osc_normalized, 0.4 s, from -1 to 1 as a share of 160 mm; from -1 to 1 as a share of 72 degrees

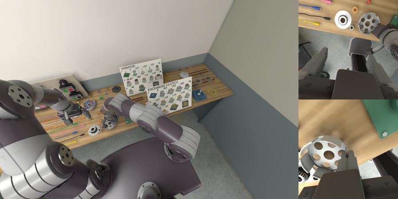R 445 131 902, 0 1 -100, -41 -91 -1, 4. L 407 278 1158, -1 0 -100, 0 -100 0, 94. Base. Camera 12 -22 1753, 54 -20 -82, -34 -94 0

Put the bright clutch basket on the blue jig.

[-0.127, -0.346, 0.342, -0.003, -0.001, -0.008, 1.00, 0.000, 0.000, 0.000, 0.000, 0.000, 0.000, -1.00, 0.000, 0.000, 0.000]
